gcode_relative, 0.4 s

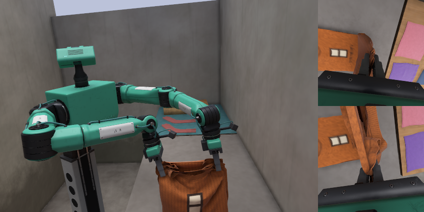R 642 -108 324, 28 1 -96, 49 -86 14, 10. L 829 6 342, 20 -5 -98, 50 -86 14, 10. Base. Camera 1135 -753 840, -58 77 -28, 81 58 -8

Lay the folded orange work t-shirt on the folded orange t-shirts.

T1 G91 G1 X0.6 Y-0.9 Z-14.8 A0.1 B0.2 C0.0 S6.1
T2 G91 G1 X0.9 Y-1.6 Z-10.8 A0.0 B0.0 C0.0 S5.5
